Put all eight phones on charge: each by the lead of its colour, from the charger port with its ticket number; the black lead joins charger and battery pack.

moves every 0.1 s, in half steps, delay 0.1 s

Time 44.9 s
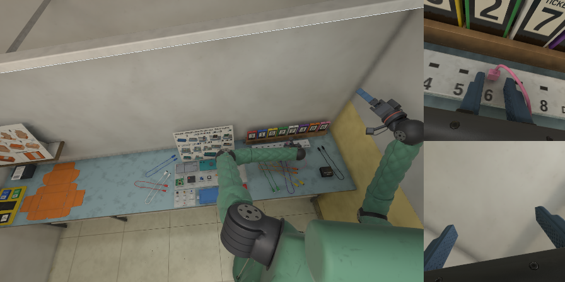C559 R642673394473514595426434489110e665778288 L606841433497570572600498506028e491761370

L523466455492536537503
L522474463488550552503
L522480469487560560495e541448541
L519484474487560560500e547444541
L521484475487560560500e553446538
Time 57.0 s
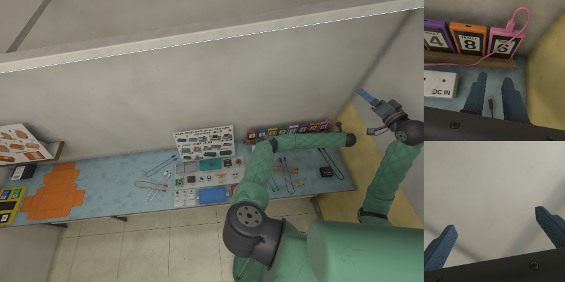C559 R643673394473513595426434489110e665778288 L668811431502574567600504492023e547742377

L433514407480540517500e420504520
L431514410480540517500e422500517
L431514410480540517497e427498515
L431512410480540517500e431496512
L427514408478542519496e433492512
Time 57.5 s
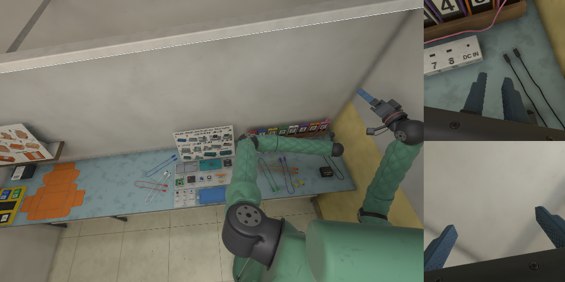C559 R642673394473513595426434489110e665778288 L653815409511584553591513460023e523743382

L429514410478542519500e441488511
L429514410480542517500e443488509
L427516408480542517500e446490506
L425516408478542519500e452490506
L427518410478542519500e458490503
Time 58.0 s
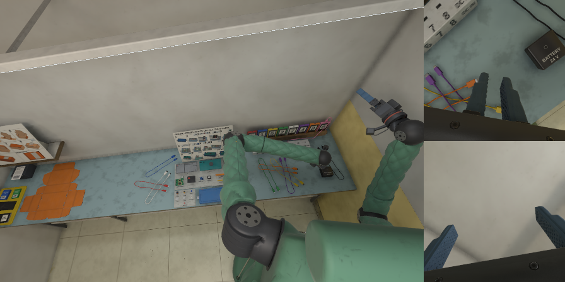C559 R642673394473513595426434489110e665778288 L631820383513595529562515423019e504740385

L427522408478542519503e462492503
L429526410478542517500e470496500
L427532410480542517500e474498499
L431536416484534514494e479506494
L436544419485526512500e483516490
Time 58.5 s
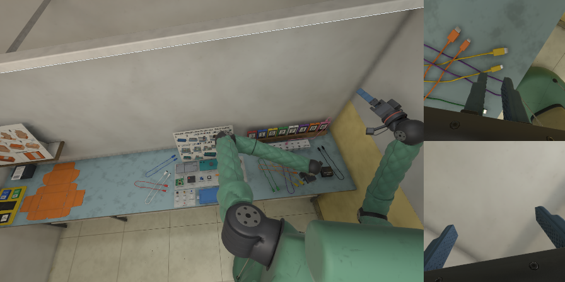C559 R642673394473513595426434489110e665778288 L614826361506599509530506405022e493737386

L445554428489520509500e486522486
L460554448495512505504
L476546469
L490532485
L497516494
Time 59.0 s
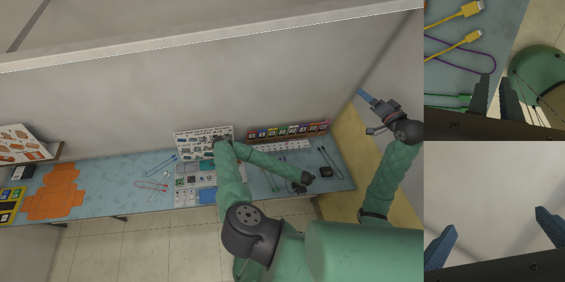C559 R642673394473513595426434489110e665778288 L601840345501600500515500401016e488743382

L500504498
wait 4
L502496498
hold
L502498496
hold
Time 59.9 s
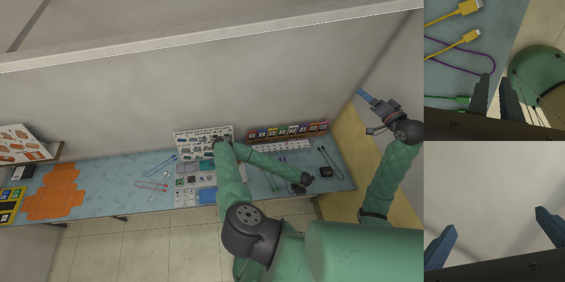C559 R642673394473513595426434489110e665778288 L601842345501600500515500401016e488744381

hold
hold
L498506498500504502500
L496520498500510502503
L494536499500518500500
L492546499500526500500
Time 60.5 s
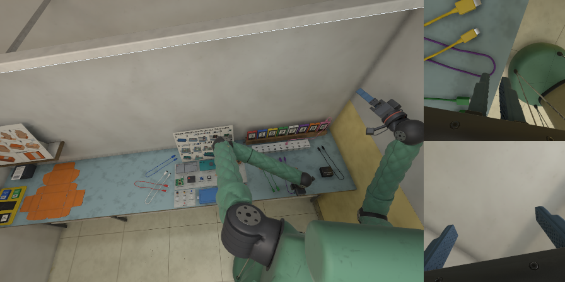C559 R642673394473513595426434489110e665778288 L600844345500600500511500401016e489745381

L494546497500520500495e518508498
L496540497500510500500
L498528498
L498518498500500500506
L500506498
